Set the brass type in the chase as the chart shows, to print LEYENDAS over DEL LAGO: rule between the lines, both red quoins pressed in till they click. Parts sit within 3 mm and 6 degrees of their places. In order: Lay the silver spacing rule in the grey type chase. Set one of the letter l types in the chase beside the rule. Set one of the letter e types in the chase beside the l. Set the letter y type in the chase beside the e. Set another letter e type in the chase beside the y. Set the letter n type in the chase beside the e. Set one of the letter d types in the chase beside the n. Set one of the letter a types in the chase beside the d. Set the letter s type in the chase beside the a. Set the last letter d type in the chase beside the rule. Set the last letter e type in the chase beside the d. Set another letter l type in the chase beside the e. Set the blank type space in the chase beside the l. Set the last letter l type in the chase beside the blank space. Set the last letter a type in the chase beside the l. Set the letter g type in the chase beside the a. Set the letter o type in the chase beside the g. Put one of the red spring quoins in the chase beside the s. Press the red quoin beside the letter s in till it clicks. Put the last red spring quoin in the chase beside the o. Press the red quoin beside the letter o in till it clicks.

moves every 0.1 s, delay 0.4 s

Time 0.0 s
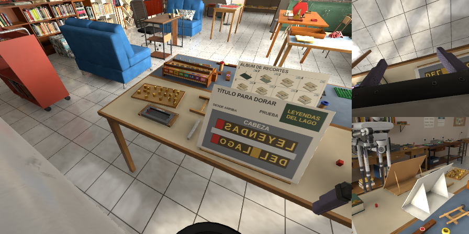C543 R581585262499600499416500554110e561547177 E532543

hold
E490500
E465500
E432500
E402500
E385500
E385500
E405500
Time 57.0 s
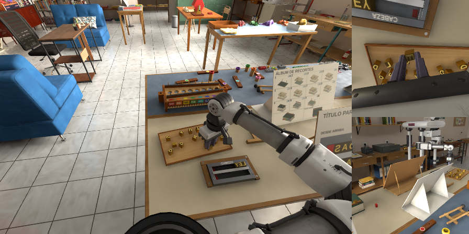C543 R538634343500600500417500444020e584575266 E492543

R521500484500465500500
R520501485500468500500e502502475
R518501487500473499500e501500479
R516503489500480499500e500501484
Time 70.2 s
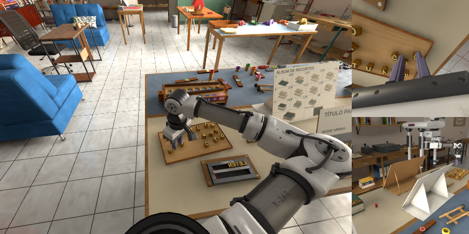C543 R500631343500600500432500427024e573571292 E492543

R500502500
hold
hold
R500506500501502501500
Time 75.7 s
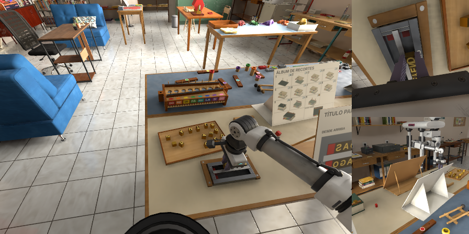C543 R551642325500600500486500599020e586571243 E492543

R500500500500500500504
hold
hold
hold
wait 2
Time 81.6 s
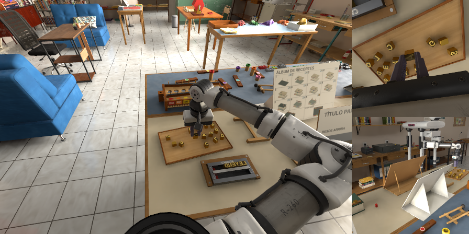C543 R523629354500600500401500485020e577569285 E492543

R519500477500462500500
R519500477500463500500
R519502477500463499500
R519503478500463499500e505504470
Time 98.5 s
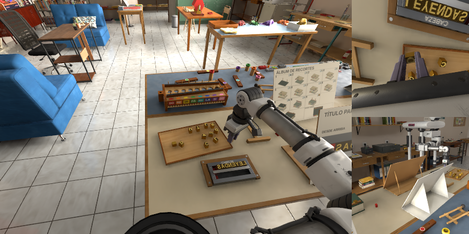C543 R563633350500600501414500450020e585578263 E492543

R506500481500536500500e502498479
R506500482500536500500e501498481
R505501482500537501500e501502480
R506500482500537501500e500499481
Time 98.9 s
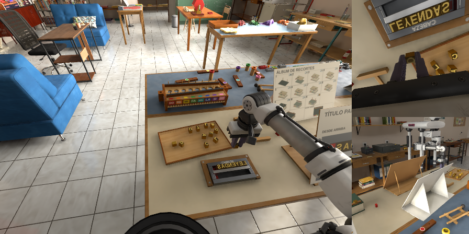C543 R565632342500600500400500502020e586576255 E492543

R506500481500536500500
R506501481500536500500
R506500482500536500500
R505501483500532500500
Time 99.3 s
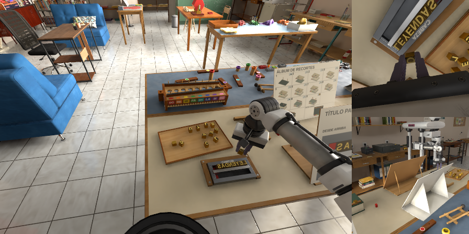C543 R568632334500600500415500553020e586576247 E492543

R505501484500527500500e499497483
R505502485500521500500e498496485
R504504487500513500500
R503507490500506501500
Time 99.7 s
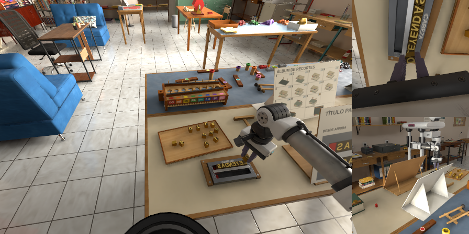C543 R570632326500600500454500589020e586575238 E492543

R501508496
R500509499
R500505500500500499500
hold
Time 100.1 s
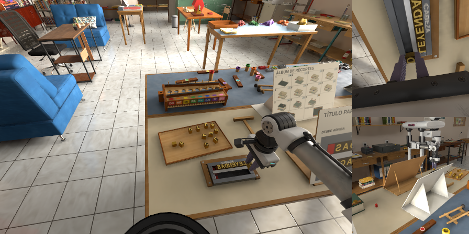C543 R572635320500600500484500599020e585576231 E492543

R500500500
hold
R499501500
R499503500
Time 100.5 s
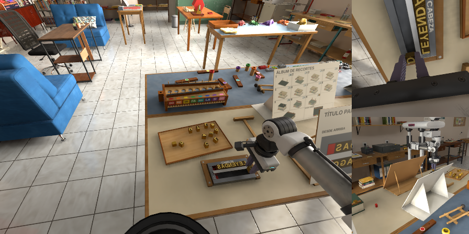C543 R572637318500600500486500599020e585578230 E492543

R499506501500500501500
R499510503
R499512503
R500510501
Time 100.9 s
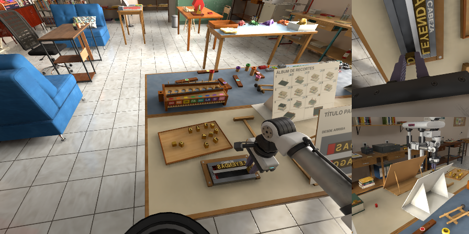C543 R572638318500600500486500599020e585578230 E492543

R500506500
R501503499
R501502499
hold
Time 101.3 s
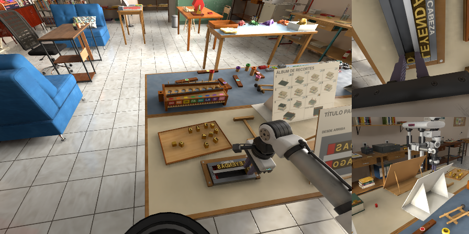C543 R572642319499600500486500599020e585580231 E492543

hold
R500500500499500500510
R500500500499500500504
hold
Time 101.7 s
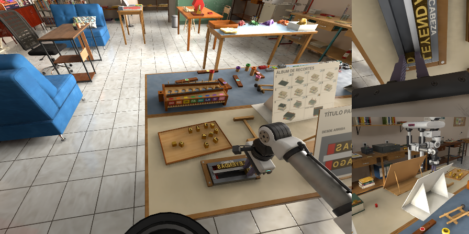C543 R572643319499600500486500599020e585581231 E492543

hold
hold
hold
hold
hold
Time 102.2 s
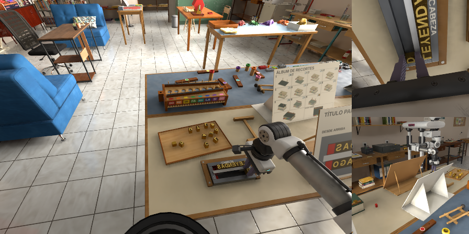C543 R572643319499600499486500599022e585581231 E492543

R500492500
R499483502500499500500e501489501
R496475508500494500500
R491473516500487500500
R484477527500479500500
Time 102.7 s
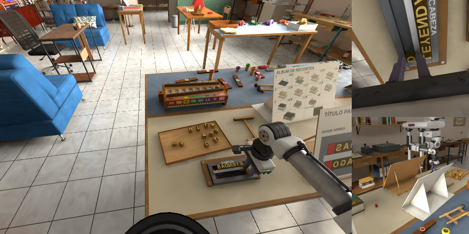C543 R572643319499600500486500599024e585581231 E492543

R479483537500472500500e502491541
R476490543500469500500e500493548
R475494544500468499500
R474497545501468499500
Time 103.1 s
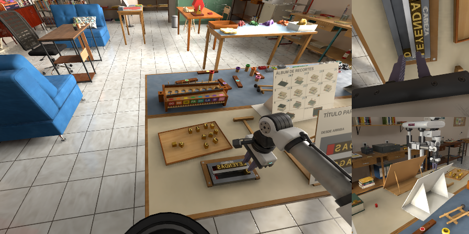C543 R571636321499600500480500598024e586577235 E492543

R474500545501469500500
R475502545500469500500e489500547
R475504543500469500500
R477507539501473500500
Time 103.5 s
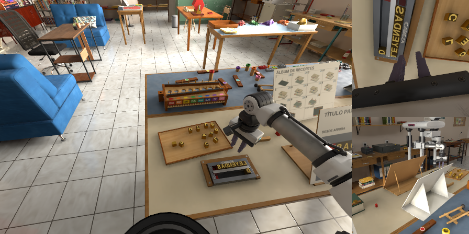C543 R561629340500600499437500578024e586573254 E492543

R481511533501478500500
R487515523501486500500
R492517513500493500500
R497516506e497505506
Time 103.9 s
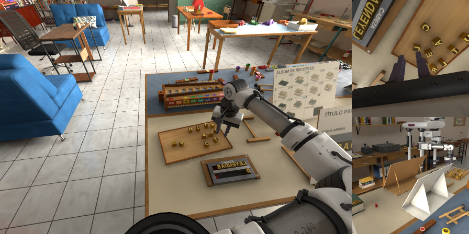C543 R550629359500600499409500541024e581574276 E492543

R500513502
R500508500
hold
hold
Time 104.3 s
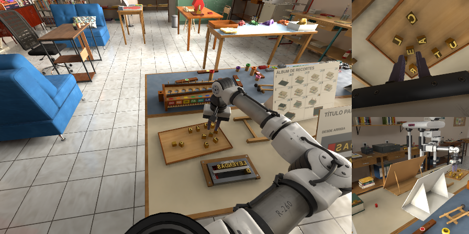C543 R544635369499600500402499519024e577578286 E492543

hold
R500502499500501500500
R501505498500502499500
R501507497501503499500
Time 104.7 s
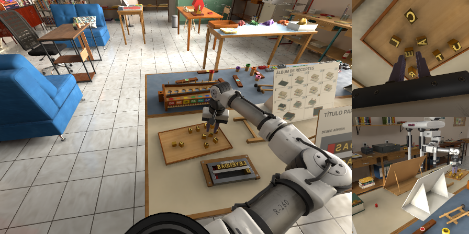C543 R544639370500600500402500519024e576580287 E492543

R501507498
R501508499500501500500
R501508500
R500506500
hold
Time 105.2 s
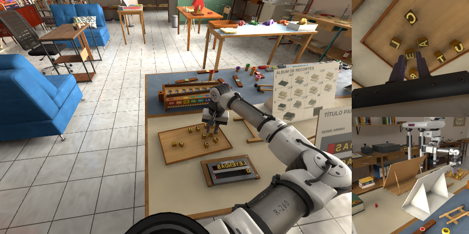C543 R545641369500600500402500522024e577581286 E492543

hold
hold
R500500500500500500476
hold
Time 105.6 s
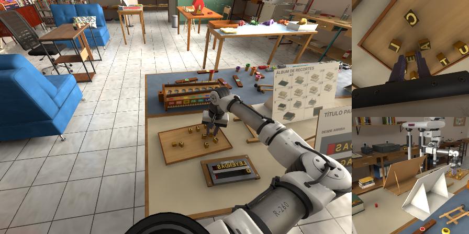C543 R545644369500600500403500523024e577582286 E492543

hold
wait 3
R500495500
R500486500
R501478499500501500500e502488498
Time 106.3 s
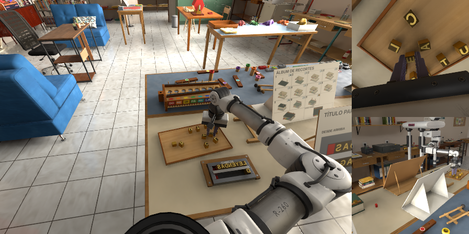C543 R545644369500600500403500523020e577582286 E492543

R502474497500502500500
R506475488500507500500
R511479476500516501500e510488477
R517485465500524501500e514489464
R521490457500530501500e515494456
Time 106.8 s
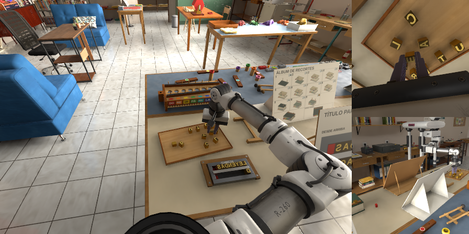C543 R545639369500600500403500523020e577580285 E492543

R522495453500533500500e514498451
R523498452499534501500e511496449
R523500452499534501500
R523501452499534501500
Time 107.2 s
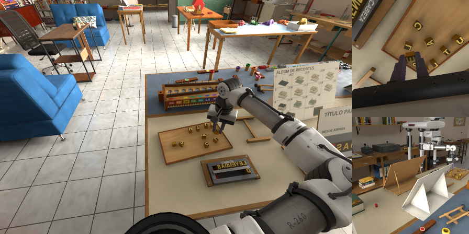C543 R549630359500600501410500543020e581574276 E492543

R522503454500532500500
R520506458500529500500e499502451
R516509466499523500500e497500463
R511513476499514500500
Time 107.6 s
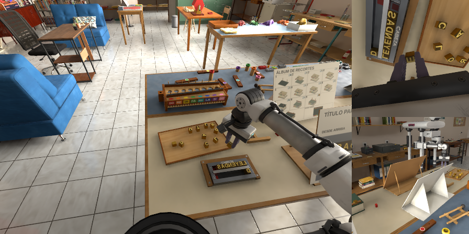C543 R558629339500600500442500581020e586573254 E492543

R506515487500506500500
R503513495
R501510498
R500505500
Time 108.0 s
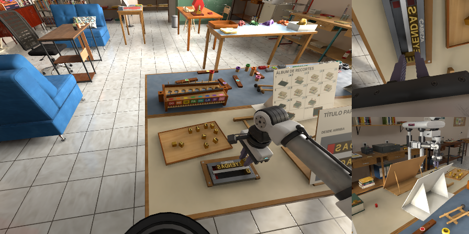C543 R566631321500600500481500598020e585574234 E492543

hold
hold
R499503501
R499506502
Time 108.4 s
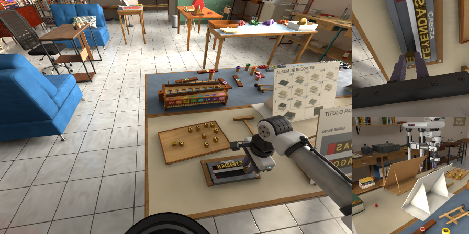C543 R568636317500600500486500599020e585577230 E492543

R499510503
R500512503
R500511502
R501508500
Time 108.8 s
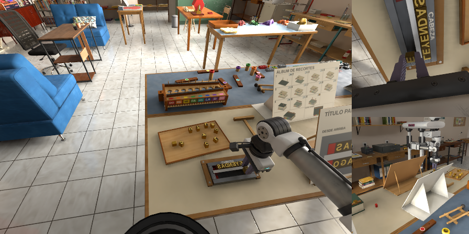C543 R568637318500600500486500599020e585577230 E492543

R501505500
R501503500
R501501500
hold
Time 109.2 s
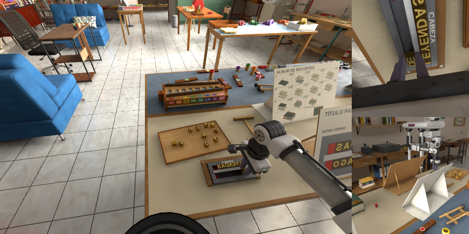C543 R568642319500600500486500599020e585580231 E492543

hold
R501500500499500500510
R500500499499500500504
hold
R500500500
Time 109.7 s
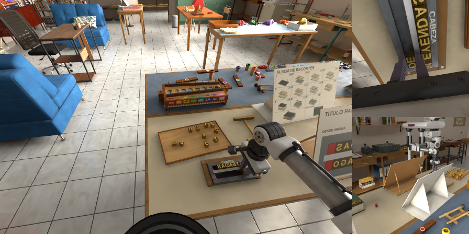C543 R568643319500600500486500599020e585581231 E492543

hold
hold
hold
hold
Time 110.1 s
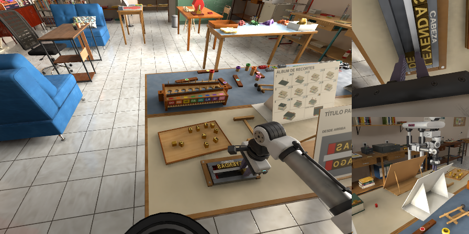C543 R568643318500600500486500599023e585581231 E492543

hold
R500493500e501492499
R499486502
R495483510500498500500
R490485520500494500500
R485488533500490500500
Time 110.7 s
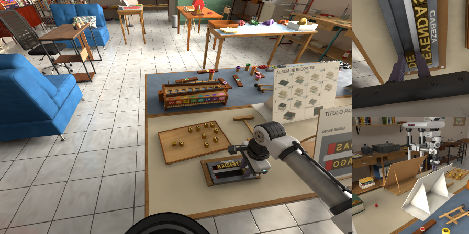C543 R568643319500600499486501599024e585581231 E492543

R482491542500486500500
R479494547500484500500e499495551
R478497548501484500500e495496553
R479498546501485500500e493500549
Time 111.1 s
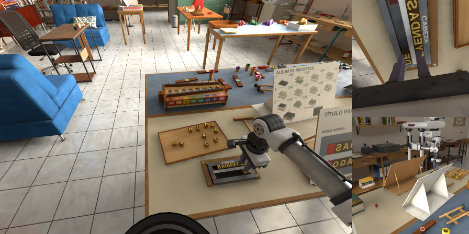C543 R566637323500600500482500598024e586577236 E492543

R481498543501486500500e491502545
R484500536500488500500e490500539
R487503528500491500500e491502530
R491504519e494501518
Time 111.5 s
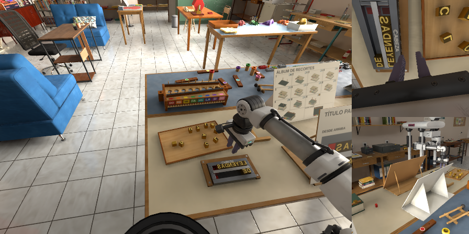C543 R558634342500600500461500592024e585575257 E492543

R495507511
R499510504
R500511501
R500508500
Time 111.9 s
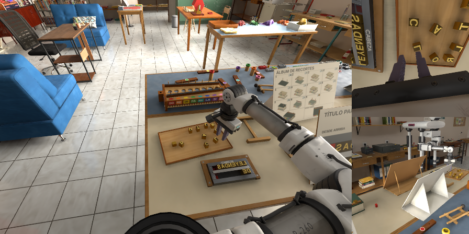C543 R552635358500600499445501584024e582577274 E492543

hold
R500500500500499500500
R500500500
hold
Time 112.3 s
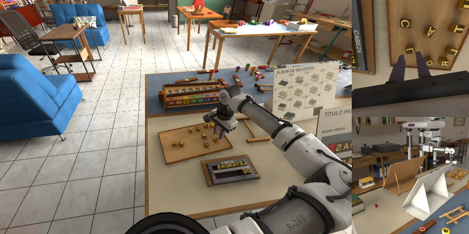C543 R550638361500600500445500583024e581578277 E492543

R499501500
R498505499501499500500
R497510499501497500500
R498512499
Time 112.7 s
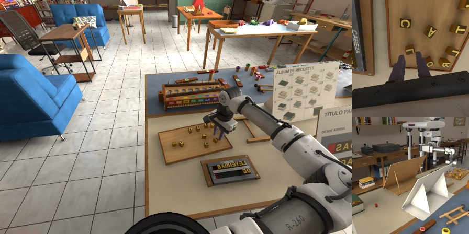C543 R550639361500600500444500583024e581579277 E492543

R499511499
hold
R500502500
hold
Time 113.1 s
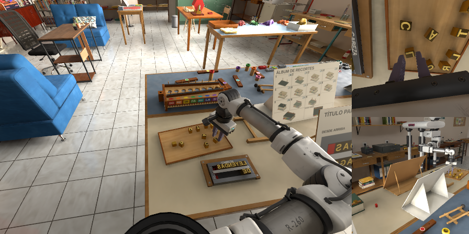C543 R549642361500600501442499581024e581580277 E492543

hold
R500500500500500500476
hold
hold
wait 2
